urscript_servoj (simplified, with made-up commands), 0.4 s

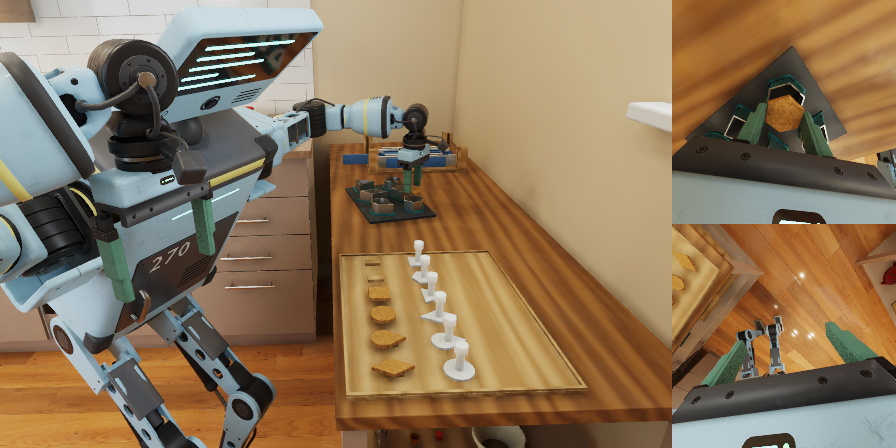R joints 159 57 -87 118 124 -109 67, 378 -261 296, 0 0 -100, 0 -100 0, 110. L joints 109 104 -75 88 -87 92 -24, 316 695 86, -1 1 -100, -15 -99 -1, 47. Torso joints 311. Base. Camera 784 -570 549, -46 79 -40, 87 50 -2
right: servoj([2.7797, 0.9938, -1.5137, 2.0563, 2.1722, -1.9024, 1.1781])
right: rq_move(0)
left: servoj([1.9012, 1.8189, -1.3093, 1.5414, -1.5245, 1.5972, -0.4160])
left: rq_move(145)
set_torso([0.311])
set_base([0.000, 0.000, 0.0000])

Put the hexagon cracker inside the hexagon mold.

right: servoj([2.7811, 0.9932, -1.5129, 2.0545, 2.1732, -1.9039, 1.1779])
left: servoj([1.9127, 1.8067, -1.3902, 1.5410, -1.5277, 1.5249, -0.4158])
left: rq_move(147)
set_base([0.000, 0.000, 0.0001])
